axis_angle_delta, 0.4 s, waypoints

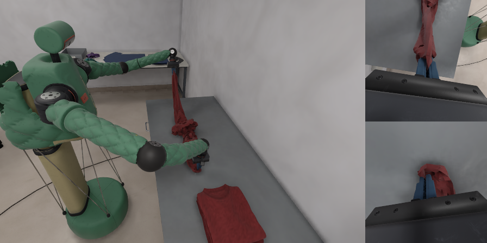R 831 -298 823, 0 0 -100, -100 -3 0, 3. L 809 613 1130, 0 -48 -88, -100 0 0, 3. Base. Camera 488 -1086 1814, 20 79 -58, 98 -21 5

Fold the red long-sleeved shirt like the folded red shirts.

right position: 0.1 -0.3 5.5; rotation: 0.01 -0.01 -1.00 11.4; gripper: 0.6
left position: -0.1 0.0 0.1; rotation: -0.92 -0.11 -0.38 0.1; gripper: 0.4
base: 0.0 0.0 0.0
